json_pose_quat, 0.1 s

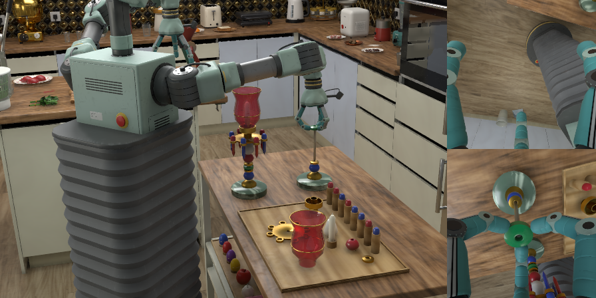R 564 -379 213, -4 -9 -99, -100 -5 5, 31, tips 0 -24 133, 19 10 132, -21 13 133. L 432 136 448, 0 0 -100, 0 -100 0, 142, tips 0 82 147, 71 -41 147, -71 -41 147. Base. Camera -1266 -1237 883, 77 53 -34, 55 -83 -4
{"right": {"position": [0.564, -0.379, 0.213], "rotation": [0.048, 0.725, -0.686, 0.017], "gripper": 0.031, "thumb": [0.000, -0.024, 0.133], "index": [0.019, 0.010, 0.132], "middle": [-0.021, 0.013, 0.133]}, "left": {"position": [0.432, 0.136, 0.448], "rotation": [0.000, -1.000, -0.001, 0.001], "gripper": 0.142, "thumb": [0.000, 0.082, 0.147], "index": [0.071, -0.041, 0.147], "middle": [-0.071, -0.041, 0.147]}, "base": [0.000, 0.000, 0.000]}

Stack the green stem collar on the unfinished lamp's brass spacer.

{"right": {"position": [0.565, -0.378, 0.195], "rotation": [-0.003, 0.727, -0.687, 0.001], "gripper": 0.016, "thumb": [0.000, -0.021, 0.132], "index": [0.017, 0.010, 0.131], "middle": [-0.019, 0.009, 0.132]}, "left": {"position": [0.432, 0.136, 0.449]}}
